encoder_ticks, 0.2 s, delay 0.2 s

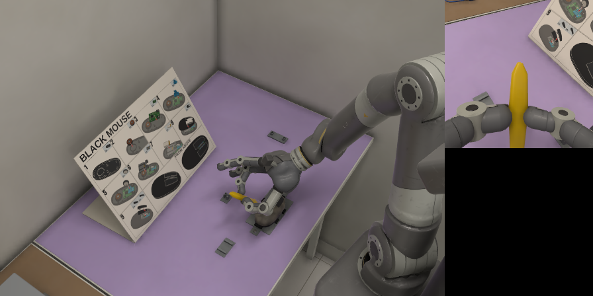R joints 34 7 13 147 63 60 -80, 454 77 141, 43 67 -60, 88 -46 12, 10, tips 0 -19 157, 30 95 176, 0 15 160, -30 94 177. Torso joints 676. Base. Camera -78 694 1220, 47 -48 -74, -72 -70 0
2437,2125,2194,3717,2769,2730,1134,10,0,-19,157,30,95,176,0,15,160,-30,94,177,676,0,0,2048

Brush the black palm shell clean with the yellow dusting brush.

2479,2148,2160,3707,2712,2792,1090,0,0,-16,156,30,95,176,0,6,155,-30,95,176,676,0,0,2048
